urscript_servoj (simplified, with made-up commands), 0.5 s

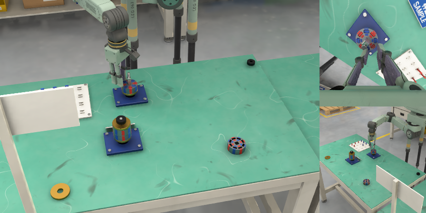R joints 99 99 -80 119 -77 94 -23, 551 -259 87, 0 0 -100, 70 -71 0, 23. Torso joints 618. Base. Camera 1831 -388 1088, -73 16 -67, 21 98 0
servoj([1.7281, 1.7261, -1.3970, 2.0748, -1.3498, 1.6461, -0.4072])
rq_move(205)
set_torso([0.618])
set_base([0.000, 0.000, 0.0000])

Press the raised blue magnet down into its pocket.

servoj([1.7260, 1.7235, -1.4033, 2.0762, -1.3571, 1.6403, -0.4060])
rq_move(206)
set_base([0.000, 0.000, -0.0001])
